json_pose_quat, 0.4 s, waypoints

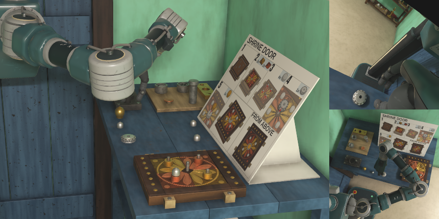R 337 -212 128, 0 -1 -100, -99 16 0, 28, tips 15 25 124, 23 68 126, 6 69 125, -10 40 66, -21 39 59. Base. Camera 45 -1595 653, 25 89 -37, 97 -26 3
{"arm": {"position": [0.337, -0.212, 0.128], "rotation": [0.004, 0.648, -0.761, 0.004], "gripper": 0.028, "thumb": [0.015, 0.025, 0.124], "index": [0.023, 0.068, 0.126], "middle": [0.006, 0.069, 0.125], "ring": [-0.010, 0.040, 0.066], "little": [-0.021, 0.039, 0.059]}, "base": [0.000, 0.000, 0.000]}

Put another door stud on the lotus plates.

{"arm": {"position": [0.324, -0.133, 0.078], "rotation": [0.002, 0.757, -0.654, 0.002], "ring": [-0.010, 0.040, 0.065]}}
